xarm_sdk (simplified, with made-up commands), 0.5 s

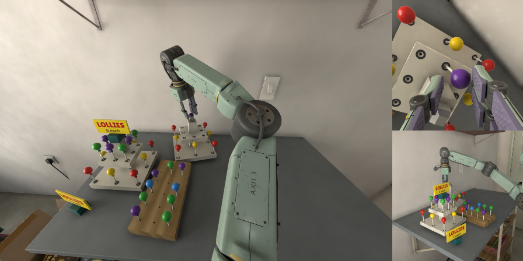R 761 291 199, 27 -12 -96, 86 -41 29, 34. Base. Camera 239 35 471, 77 33 -54, 39 -92 0
arm.set_servo_cartesian([761.4, 290.5, 198.6, 163.0, -0.3, 64.9])
arm.set_gripper_position(242)
base.move(0.0, 0.0, 0.0)

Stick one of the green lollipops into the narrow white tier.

arm.set_servo_cartesian([682.5, 289.0, 232.9, 163.7, -0.1, 76.5])
base.move(-0.3, 0.1, 0.0)
